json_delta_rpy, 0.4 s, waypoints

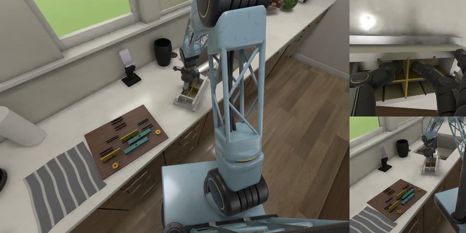R 713 21 979, 18 -11 -98, 83 -51 21, 17, tips 0 -23 174, 30 94 176, 0 17 179, -30 95 176. Camera 10 196 1675, 55 -6 -83, -11 -99 0

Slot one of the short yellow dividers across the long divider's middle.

{"arm": {"position": {"x": 0.1, "y": 0.2, "z": 4.0}, "rotation": {"roll": 0.1, "pitch": 0.1, "yaw": 0.0}, "grip": 0.08, "thumb": {"thumb_x": 0.0, "thumb_y": 1.8, "thumb_z": 0.3}, "index": {"index_x": 0.0, "index_y": -0.3, "index_z": 0.1}, "middle": {"middle_x": 0.0, "middle_y": -1.9, "middle_z": -0.1}, "ring": {"ring_x": 0.0, "ring_y": -0.6, "ring_z": 0.3}}}
